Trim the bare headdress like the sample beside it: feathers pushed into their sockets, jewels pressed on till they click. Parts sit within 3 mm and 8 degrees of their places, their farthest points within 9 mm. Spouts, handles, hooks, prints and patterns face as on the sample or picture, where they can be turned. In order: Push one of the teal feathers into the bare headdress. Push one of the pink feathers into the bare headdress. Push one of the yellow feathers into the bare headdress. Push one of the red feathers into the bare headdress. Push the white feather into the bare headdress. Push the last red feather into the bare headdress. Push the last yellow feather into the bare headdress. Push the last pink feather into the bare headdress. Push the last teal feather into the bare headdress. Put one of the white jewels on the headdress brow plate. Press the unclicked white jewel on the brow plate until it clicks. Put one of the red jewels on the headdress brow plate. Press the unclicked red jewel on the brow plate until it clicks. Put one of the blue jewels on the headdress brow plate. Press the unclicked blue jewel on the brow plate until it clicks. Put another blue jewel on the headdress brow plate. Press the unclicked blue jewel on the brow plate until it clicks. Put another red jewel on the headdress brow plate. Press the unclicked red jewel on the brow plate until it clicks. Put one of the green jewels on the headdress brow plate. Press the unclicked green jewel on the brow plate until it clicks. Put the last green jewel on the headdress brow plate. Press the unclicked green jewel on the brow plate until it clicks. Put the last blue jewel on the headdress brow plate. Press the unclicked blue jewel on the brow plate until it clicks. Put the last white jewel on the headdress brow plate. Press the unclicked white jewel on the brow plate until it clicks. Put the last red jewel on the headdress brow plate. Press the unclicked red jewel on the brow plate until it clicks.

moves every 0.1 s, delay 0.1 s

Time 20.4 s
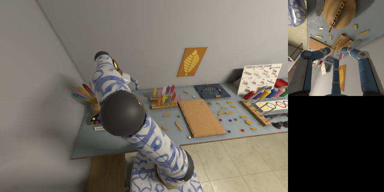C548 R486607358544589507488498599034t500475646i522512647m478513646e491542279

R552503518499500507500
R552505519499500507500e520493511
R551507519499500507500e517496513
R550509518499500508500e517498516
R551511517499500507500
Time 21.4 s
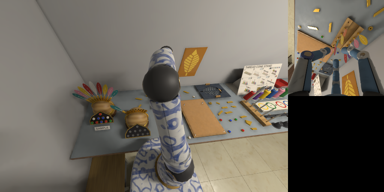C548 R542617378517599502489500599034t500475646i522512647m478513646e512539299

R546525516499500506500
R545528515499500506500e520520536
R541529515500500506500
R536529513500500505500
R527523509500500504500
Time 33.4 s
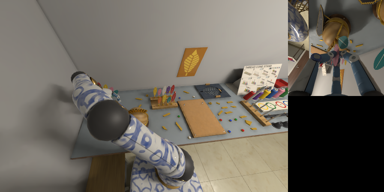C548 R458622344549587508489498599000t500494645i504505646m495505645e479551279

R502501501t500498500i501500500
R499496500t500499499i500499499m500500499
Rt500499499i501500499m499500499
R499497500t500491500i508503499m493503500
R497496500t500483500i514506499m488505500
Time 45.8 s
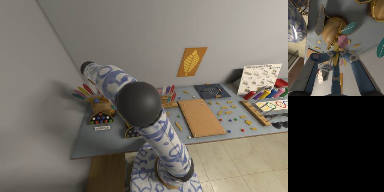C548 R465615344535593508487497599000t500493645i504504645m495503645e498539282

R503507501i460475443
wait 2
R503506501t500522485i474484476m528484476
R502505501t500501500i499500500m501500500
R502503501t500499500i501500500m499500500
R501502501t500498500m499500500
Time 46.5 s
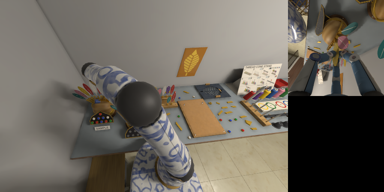C548 R465616344535593508487497599000t500493645i505505646m495505646e498539282

R500499500t500499499i500499499m500499499
R500498499t500498499i501500499m499500499
R500497500t500491500i509504500m492504500
R499495500t500482501i514507500m487507500
R496489499t500487502i513506501
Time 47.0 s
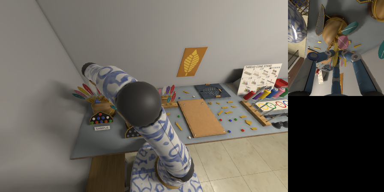C548 R465616344535593507487497599007t500487645i508507646m491506646e498539282

R493480499t500495501m492504501
R496473502
R503472506500500501500t500501500
R517478512500500502500
R532486517499501503500
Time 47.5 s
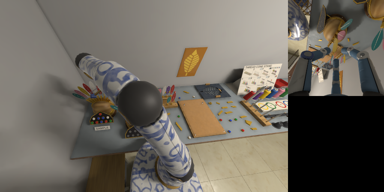C548 R464605345534594508487497599033t500475646i521512647m479512647e499538282

R542494520499501504500
R548500522499500504500
R550504521499500504500
R549508519499500505500
R548511518499500505500
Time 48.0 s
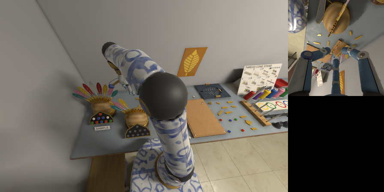C548 R486602356527596505488498599033t500475646i521513647m479512647e511534283

R548513519500500505500
R548515520500500505500
R547516520499500504500
R546518521499501504500e501504515
R544519521499501505500e499506518
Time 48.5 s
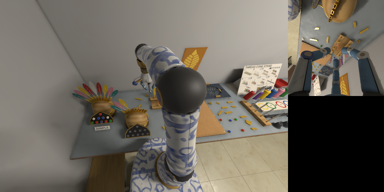C548 R512610367517598504488499599033t500475646i521513647m479512647e519533286

R544520522499500505500
R544520522500500504500
R544521522500500504500
R543522520500500504500
R543524518500500503500
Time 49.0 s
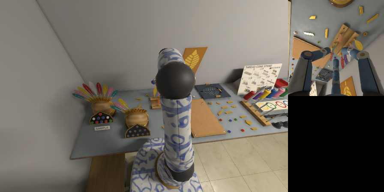C548 R537621379508600501489500599033t500475646i521513647m479512647e520538300

R544525517500500503500
R541525514500500503500
R537524511500500503500
R528518508
R517511505500500501500
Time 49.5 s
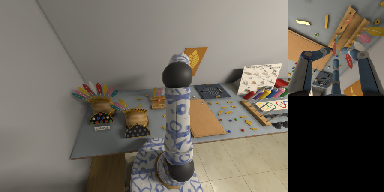C548 R560635387501600500489500599033t500475646i521513647m479512647e529547316

R507505502
R502501501
hold
hold
R501504499
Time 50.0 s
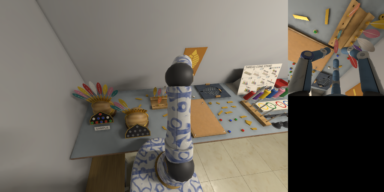C548 R564639389500600500489500599033t500475646i521513647m479512647e531549319

R502510499
R503516500
R503520500
R501521499
R500519499
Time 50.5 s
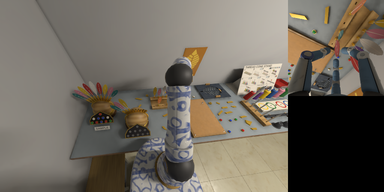C548 R566645389500600500489500599033t500475646i521513647m479512647e532551321

R500512499
R500506499
R500503499
hold
hold
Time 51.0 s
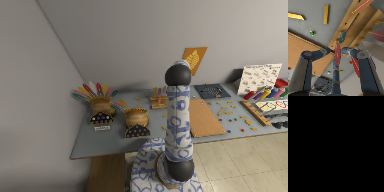C548 R566651388500600500489500599033t500475646i521513647m479512647e532553323

hold
Rt500505500i496497500m505497500
hold
Rt500505500i496497500m505497500
Rt500505500i495497500m505497500
Rt500505500i495498500m505497500
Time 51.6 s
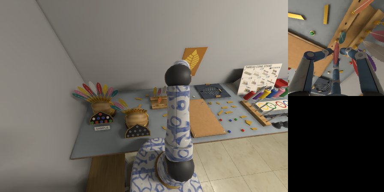C548 R566651388500600500489500599023t500481646i517510647m484510647e532553323

Rt500505500i495497500m505497500
Rt500505500i495497500m505497500
Rt500505500i495497500m505497500
Rt500505500i495497499m505497499
Rt500505500i495497499m506497499
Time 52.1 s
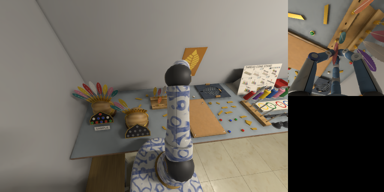C548 R566651388500600500489500599007t500488647i510506647m491506647e532553323

Rt500500499i495497500m501499500
Rt500499500
Rt500510495i490494493m511493493
Rt500528482i471483473m531482472
Rt500539468i460477449m542475448
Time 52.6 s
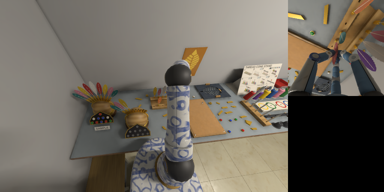C548 R566651388500600500489500599000t500490646i506504646m494504647e532553323

Rt500540463i459475442m543475440
Rt500539464
Rm542474441
Rt500538465
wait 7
R500498499
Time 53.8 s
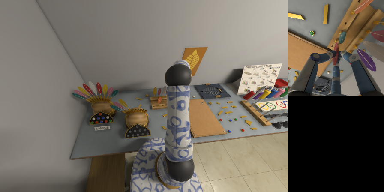C548 R566651388500600500489500599000t500493645i504504645m495504645e532552323

R500496499
R500491500
R500484500e496496496
R500474497
R499465494
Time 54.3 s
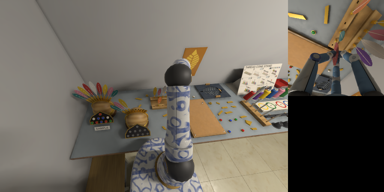C548 R566646388500600500489500599000t500493645i504504645m495504645e531551322

R499459490
R498455484
R496454480
R495454478
R488459478500500499500
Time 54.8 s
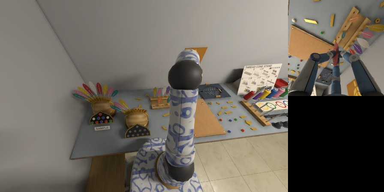C548 R564622380500600500489500599000t500493645i504504645m495504645e531542310

R477465479500501498500
R467472479
R460477480499500498500
R456479481500500498500
R455480480500500498500
